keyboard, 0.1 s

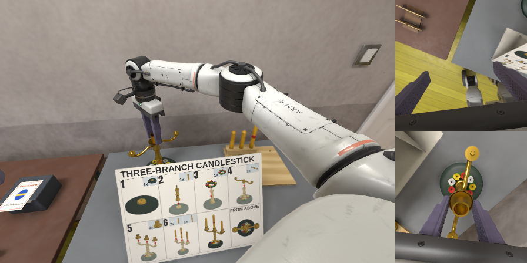R -166 397 490, 1 100 0, -68 0 73, 46. L -380 215 124, 0 100 0, 79 0 61, 128. Base. Head -38 37. Camera 599, 0 60 80, 100 0 0

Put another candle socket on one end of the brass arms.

R> r5 q1
